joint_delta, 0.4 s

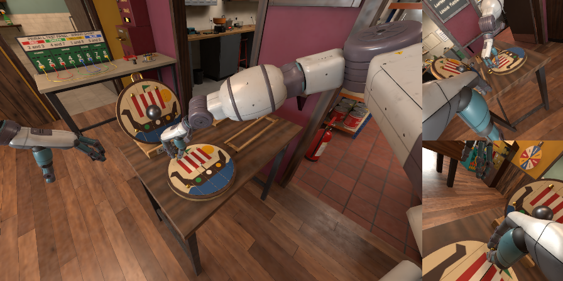R joints 132 44 -121 109 74 -31 28, 726 -83 884, 1 0 -100, 69 73 0, 5, tips 21 43 153, 30 68 155, 5 69 154. L joints -31 126 45 102 135 -40 -54, 708 238 971, 0 0 -100, -30 96 0, 119, tips 21 14 152, 30 -130 154, 6 -130 154. Torso joints 420. Base. Head -23 41. Camera 220 -33 1381, 70 -29 -65, -39 -92 0

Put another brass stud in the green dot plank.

R499496496496501506501495t500506498i499495498m500497498 L498502498499503502497500t500500500i500500500m500500500 T502 B500500500
